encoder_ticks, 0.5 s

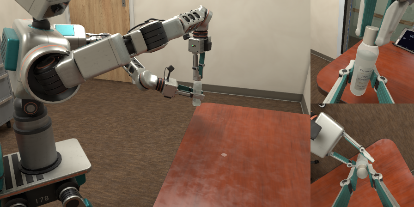R joints 127 18 -112 51 151 -111 132, 752 -231 204, 0 0 -100, 92 40 -1, 26. L joints 102 -11 -111 69 22 -59 -60, 762 -237 109, 85 -45 -27, -47 -88 1, 36. Torso joints 164. Camera -41 -1330 700, 42 80 -43, 89 -46 -1
3494,2249,777,2625,3762,781,3551,26,3205,1919,790,2836,2300,1377,1360,36,164

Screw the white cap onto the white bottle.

3493,2249,778,2626,3762,781,3550,13,3205,1919,790,2836,2300,1377,1359,27,164
